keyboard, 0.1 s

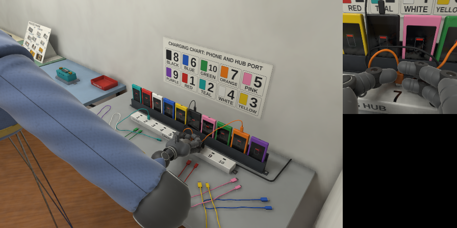R 107 748 949, 55 20 81, 82 4 -57, 4, tips 0 -16 160, 15 6 162, -15 15 161. Base. Camera 1661, 0 54 84, 100 -1 0

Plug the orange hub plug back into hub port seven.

> f4 x4 thumb 0 2 -2 index 0 -2 -2 middle 0 -2 -1
